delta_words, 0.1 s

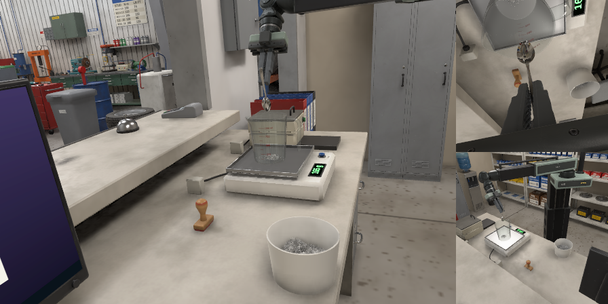R 97 120 1042, -21 84 -49, 92 -1 -40, 6. Camera 450, -3 30 95, 100 9 0

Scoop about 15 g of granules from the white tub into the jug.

R right 1 near 2 tipaway 0 close 6
